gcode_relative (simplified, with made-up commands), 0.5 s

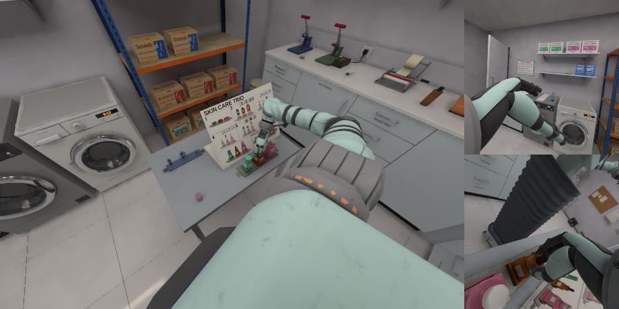R 257 -506 85, 0 0 -100, -21 98 0, 20, tips 13 23 104, 20 57 105, 5 55 105. L 285 452 471, 65 -61 -46, -76 -51 -40, 81, tips 13 10 103, 18 -89 104, 3 -89 105. Base. Head -49 51. Camera 45 -58 657, 41 -47 -78, -75 -66 1

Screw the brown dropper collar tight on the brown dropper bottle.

T1 G91 G1 X-1.4 Y0.4 Z-1.1 A0.1 B-0.3 C-53.9 S4.5
T1 M100 (thumb) 0.9 6.1 -2.3
T1 M100 (index) -0.1 -2.6 -0.4
T1 M100 (middle) 0.2 -1.1 -0.9
T2 G91 G1 X-1.0 Y-0.1 Z0.3
